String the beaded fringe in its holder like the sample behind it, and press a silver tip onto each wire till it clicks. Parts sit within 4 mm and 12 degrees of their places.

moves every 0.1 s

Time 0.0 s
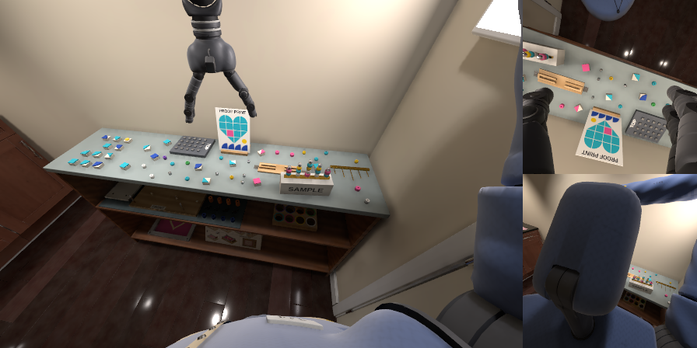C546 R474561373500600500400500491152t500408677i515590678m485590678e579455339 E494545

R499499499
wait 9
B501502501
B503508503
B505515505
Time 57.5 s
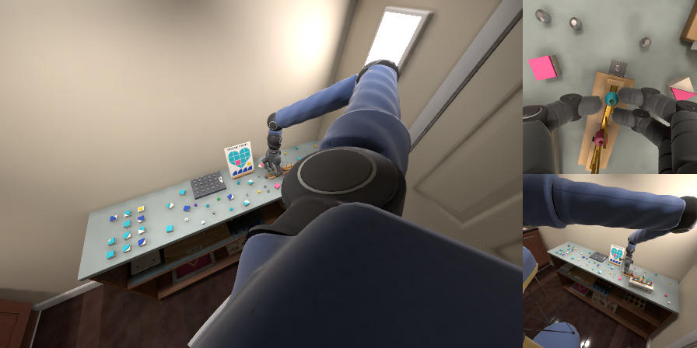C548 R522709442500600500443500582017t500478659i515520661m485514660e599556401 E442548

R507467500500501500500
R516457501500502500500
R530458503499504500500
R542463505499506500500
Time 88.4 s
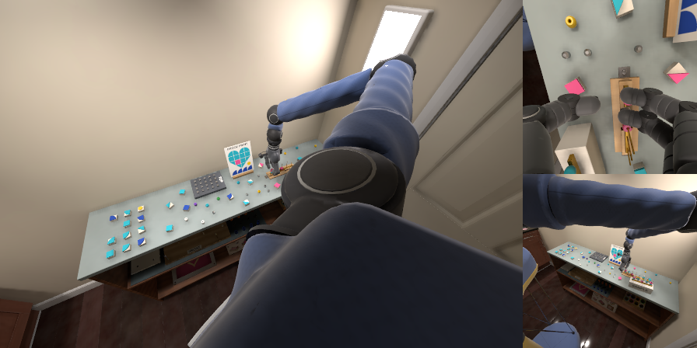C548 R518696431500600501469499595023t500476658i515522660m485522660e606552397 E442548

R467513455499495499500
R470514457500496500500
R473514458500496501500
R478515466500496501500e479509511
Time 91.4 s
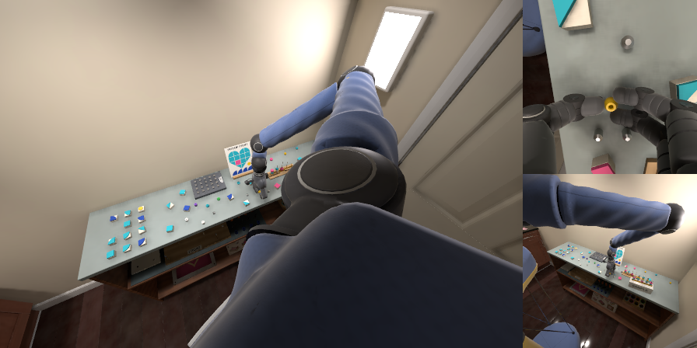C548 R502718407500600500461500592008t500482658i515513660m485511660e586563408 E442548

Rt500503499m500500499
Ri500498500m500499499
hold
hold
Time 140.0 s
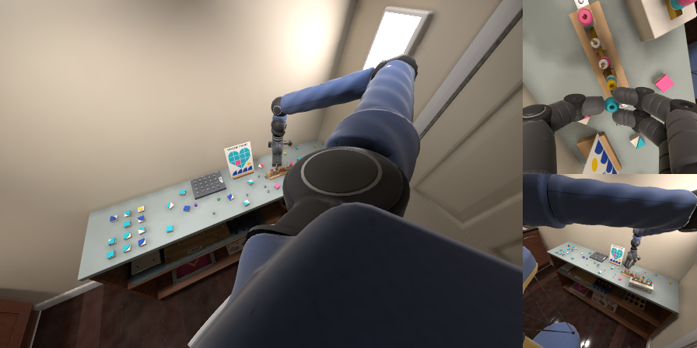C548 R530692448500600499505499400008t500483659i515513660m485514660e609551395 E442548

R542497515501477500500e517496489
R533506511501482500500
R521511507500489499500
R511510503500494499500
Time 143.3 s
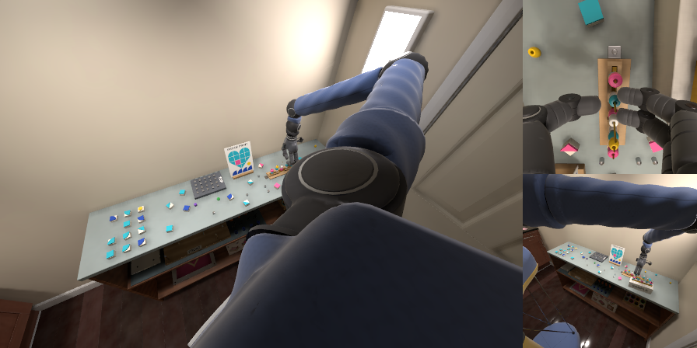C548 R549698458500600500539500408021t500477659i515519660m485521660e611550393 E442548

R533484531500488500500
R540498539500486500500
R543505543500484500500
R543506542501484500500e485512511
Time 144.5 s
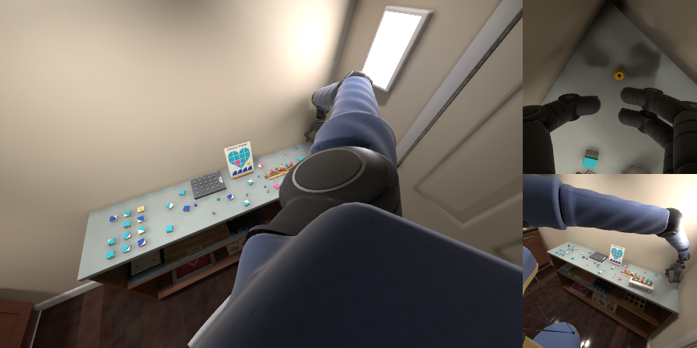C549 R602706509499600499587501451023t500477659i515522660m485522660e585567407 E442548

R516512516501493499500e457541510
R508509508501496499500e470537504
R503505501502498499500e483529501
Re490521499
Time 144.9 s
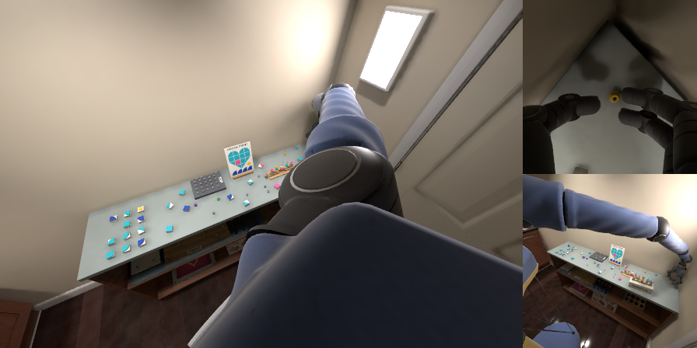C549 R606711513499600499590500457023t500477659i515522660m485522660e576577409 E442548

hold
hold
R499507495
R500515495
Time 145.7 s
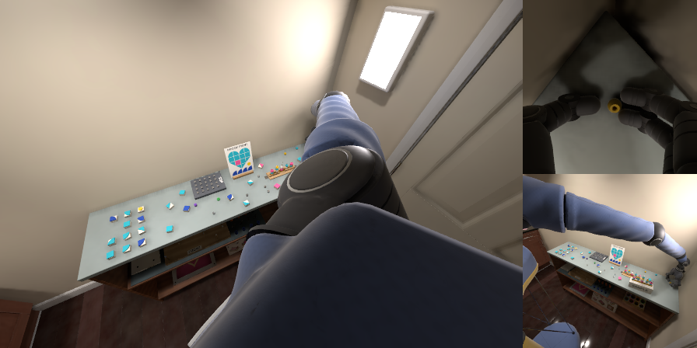C549 R606719512500600500590500456023t500477659i515522660m485522660e573584408 E442548

R500497496e491519498
Re490518499
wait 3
R500498496
hold
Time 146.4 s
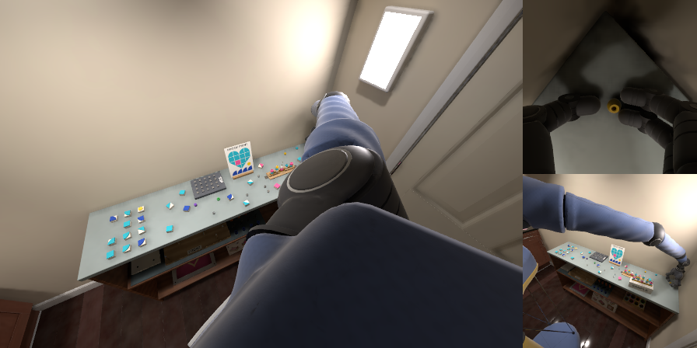C549 R606719513500600500590500456023t500477659i515522660m485522660e573584409 E442548

hold
Rt500499500
hold
hold
R499497496
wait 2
Rt500505500i500495500m500495500
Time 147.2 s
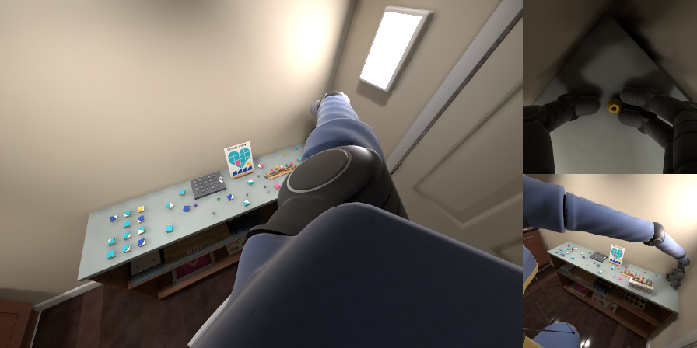C549 R606719513500600500590500456023t500476658i515522660m485522660e573584409 E442548

hold
Ri500495500m500495500
Rt500503500i500495500m500495500
Rt500503500i500495500m500495500
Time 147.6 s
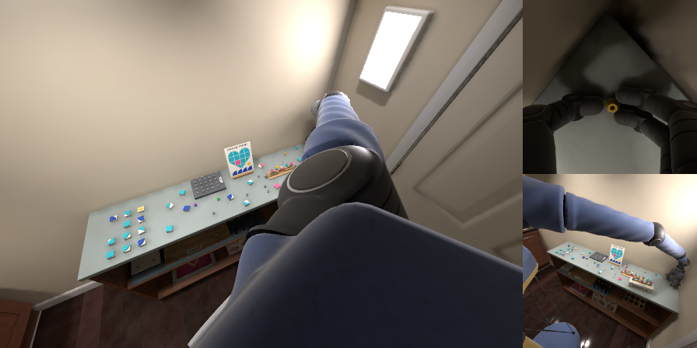C549 R606719513500600500590500456011t500482658i515515660m485515660e573584408 E442548

Ri500495500m500495500
Rt500503500i500495500m500495500
Rt500499500i500501500m500495500
Rm500495500
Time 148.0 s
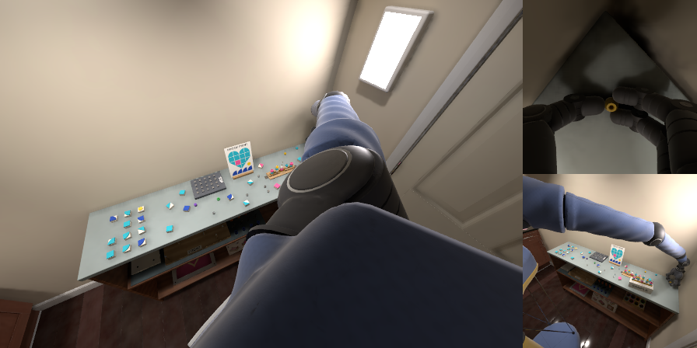C549 R606719513500600500590500456007t500482659i515513660m485511660e573584409 E442548

Rt500501500i500499500m500500499
Rt500504499i500497499m500499499
hold
Rt500503499i500497499
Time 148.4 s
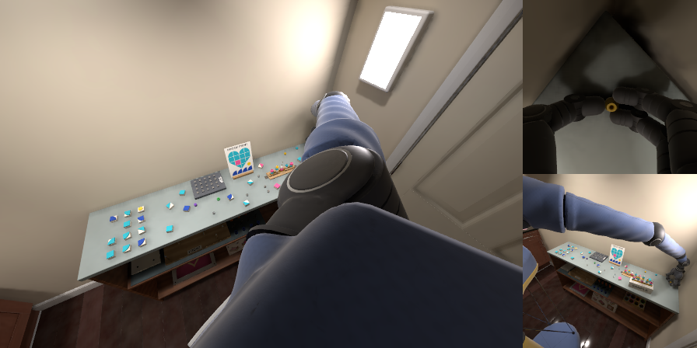C549 R606719513500600500590500456006t500483658i515513660m485511660e573584408 E442548

Rm500498499
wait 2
R498488495500501500500
R495479492500502500500
R487474484500504500500
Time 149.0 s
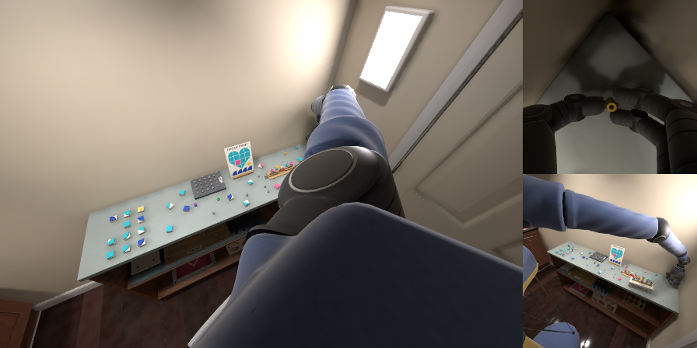C549 R605715512500600500589500455006t500483659i515513660m485511660e576578408 E442548

R477473474500506500500
R469477467500508500500
R465483464500509500500
R462487463499509501500
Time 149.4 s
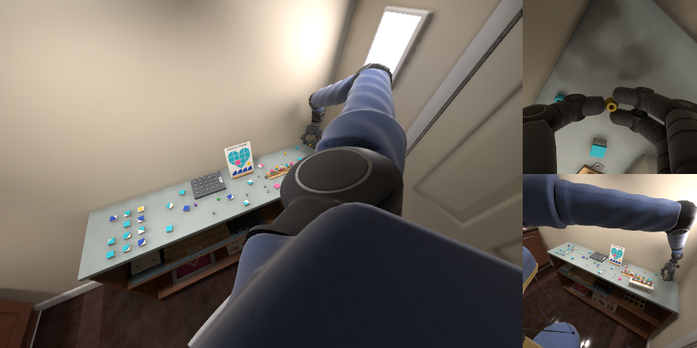C548 R590705498501600501583500444006t500483659i515512660m485511660e595559403 E442548

R459488461499510501500
R459488460499511501500
R458487459499511501500
R458486460499510501500
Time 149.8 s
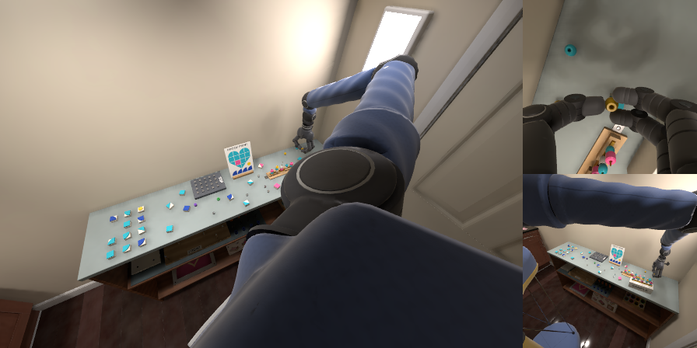C549 R572700482501600501573500432006t500483659i515512660m485511660e607552396 E442548

R459486461499510501500
R458487460498511501500
R459488460498510501500
R459488461499510500500
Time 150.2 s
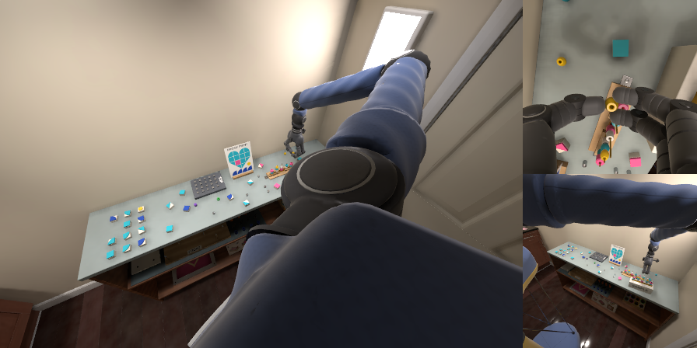C548 R554694465500600501562500422006t500483659i515512660m485511660e612549393 E442548

R462488463499510500500
R466490467499509501500
R472494472499507501500
R479499479499505500500
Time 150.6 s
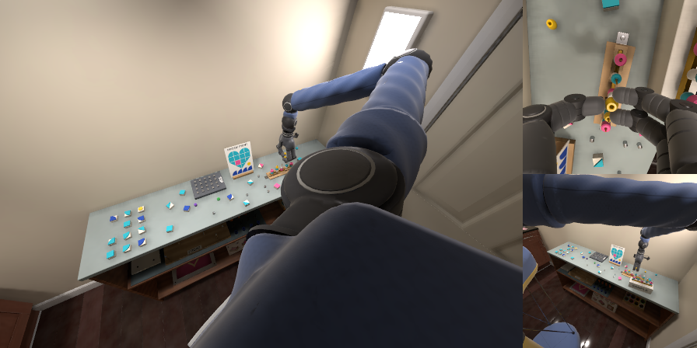C548 R540691453500600501552500415006t500483659i515512660m485511660e612548392 E442548

R487502486499503500500
R493502492
R498500497500501501500
R500499498
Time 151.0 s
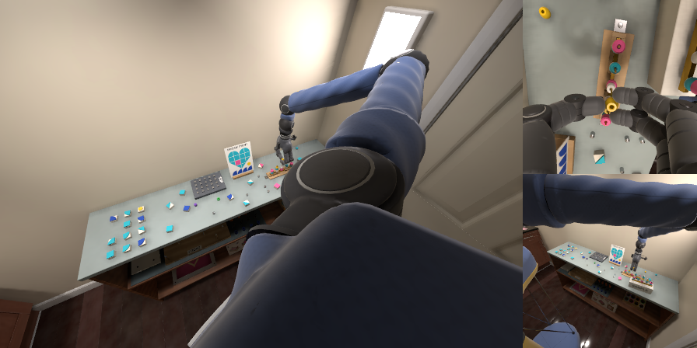C548 R537692450500600500550500413006t500483659i515512660m485511660e611548393 E442548

hold
hold
hold
R500504499
R501511500
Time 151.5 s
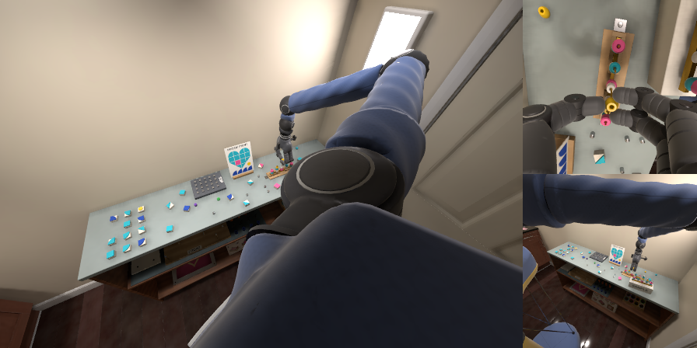C548 R537693450500600500550500413006t500483659i515512660m485511660e611549394 E442548

R501517500
R500521499
R500519498
R501514498
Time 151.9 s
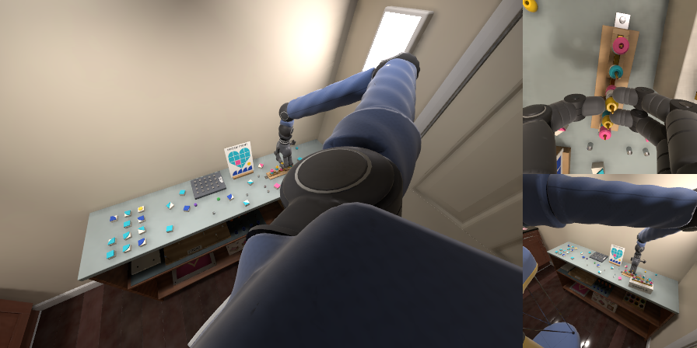C548 R537702450500600500550500413006t500483659i515512660m485511660e607551396 E442548

R500506499
hold
hold
hold
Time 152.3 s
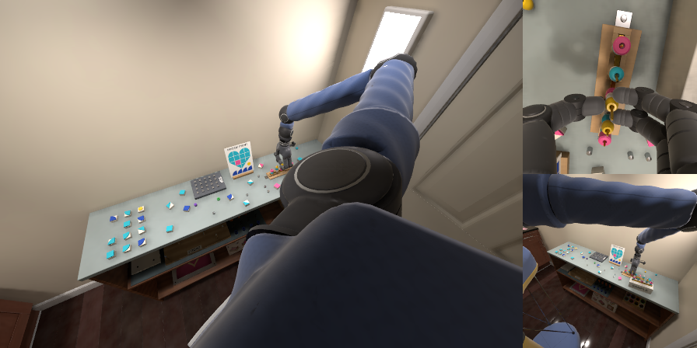C548 R537704451500600500550500413006t500483659i515512660m485511660e606551397 E442548

hold
Rt500501500i500499500m500499500
Rt500500501i500499500m500499500
R500497498t500498500i500502500m500502500
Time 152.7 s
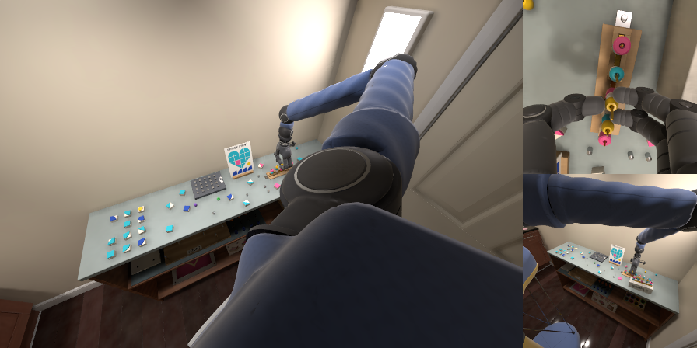C548 R537704451500600500550500413007t500483659i515513661m485511660e606551397 E442548

R500495498t500497500i500503500m500503500
R501489499t500496499i500504499m500505499
R501482501500501500500t500493500i500508500m500510500
R502473508499507500500t500496500i500507500
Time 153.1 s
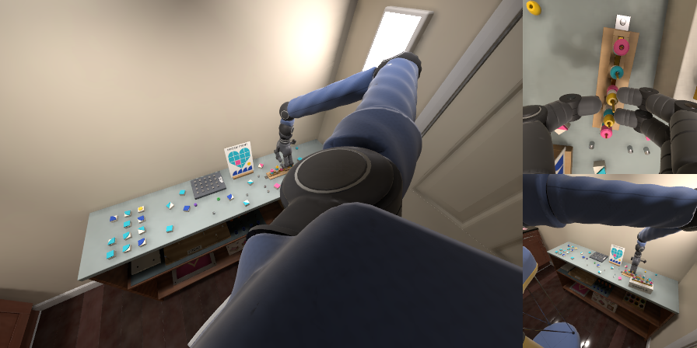C548 R537699451500600500548500412019t500477659i515519660m485518660e608550395 E442548

R505469516499514500500
R507479527499522501500
R508495534499528502500e490511507
R509506537499530502500
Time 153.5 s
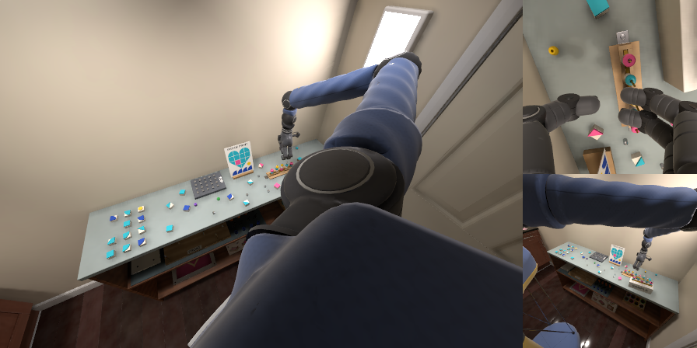C548 R541692465497600498514499401024t500476659i515522660m485522660e608549396 E442548

R510512537499530502500
R510514536500531502500
R510515536501531502500
R509514534501528502500
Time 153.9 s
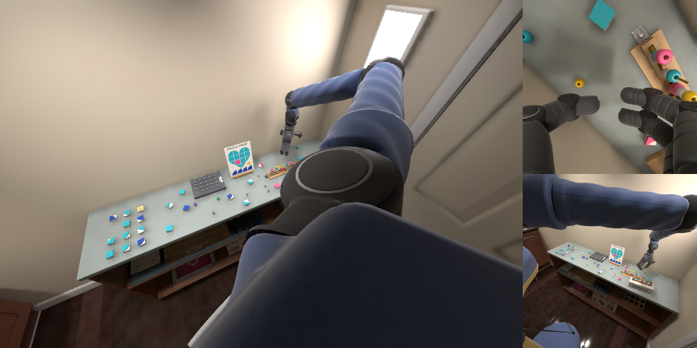C549 R545699481493600499468497405024t500476659i515522660m485522660e601554400 E442548

R509515532501526502500e474513513
R507517527502522501500e475513513
R506518520502517501500e478512512
R503515511502511501500
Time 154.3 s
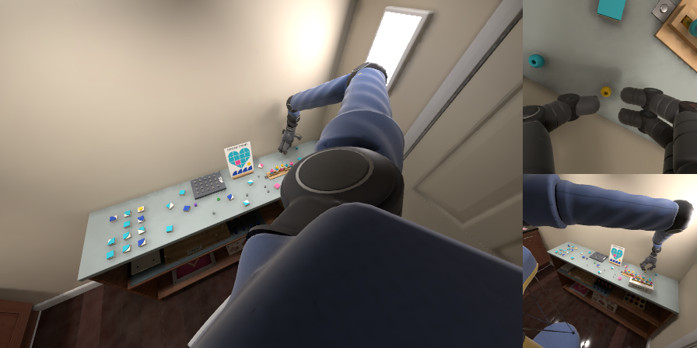C549 R548708492491600501442496419024t500476659i515522660m485522660e593559404 E442548

R502511506501507500500
R503505501
hold
R500498498
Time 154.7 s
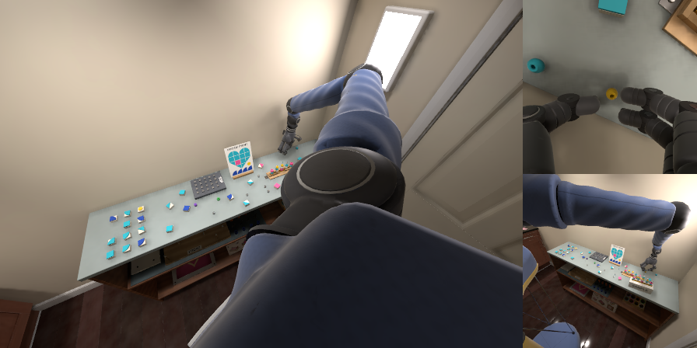C549 R548711493491600502438496421024t500476659i515522660m485522660e590561405 E442548

hold
R500500499
R500507499
R500514499
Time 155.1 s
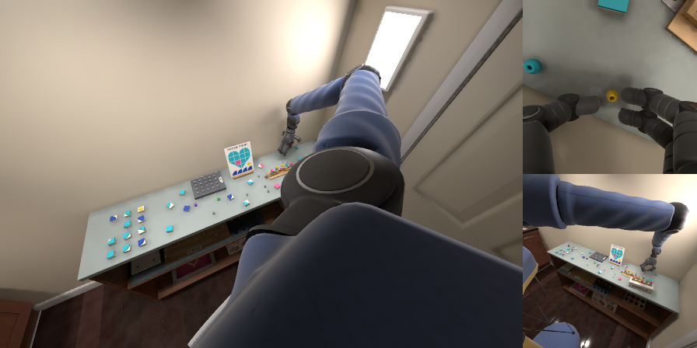C548 R548713493491600502439496421024t500476659i515522660m485522660e589561406 E442548

R500515499
R501512498
R500505498
R500500498
